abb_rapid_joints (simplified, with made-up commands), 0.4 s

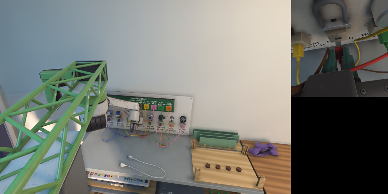R joints -24 82 111 103 -28 -63 -90, 868 -204 119, 70 -14 -70, -20 -98 0, 15. Torso joints 539. Base. Camera -387 -212 930, 91 -4 -42, -4 -100 0
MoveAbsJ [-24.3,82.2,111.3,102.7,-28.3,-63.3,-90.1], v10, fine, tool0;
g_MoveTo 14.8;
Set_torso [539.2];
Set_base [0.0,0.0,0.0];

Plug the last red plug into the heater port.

MoveAbsJ [-24.5,82.0,111.2,102.3,-27.8,-62.4,-89.8], v10, fine, tool0;
g_MoveTo 0.0;
Set_base [0.1,0.0,0.0];
